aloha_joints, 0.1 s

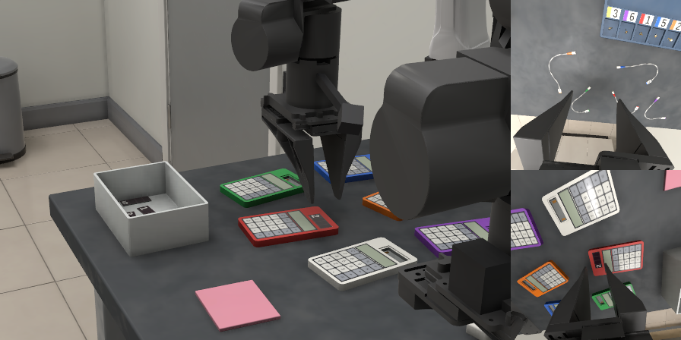R joints 19 9 113 59 90 111, 344 -155 46, 0 0 -100, 100 -3 0, 30. L joints 2 26 75 80 91 2, 400 292 112, -1 2 -100, -1 100 2, 75. Camera 744 605 434, -35 -85 -39, -93 38 1
[0.028, 0.452, 1.306, 1.397, 1.589, 0.043, 1.00, 0.340, 0.150, 1.966, 1.024, 1.567, 1.938, 0.40]

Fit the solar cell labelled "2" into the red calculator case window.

[0.028, 0.452, 1.306, 1.397, 1.589, 0.043, 1.00, 0.340, 0.150, 1.956, 1.038, 1.567, 1.938, 0.70]
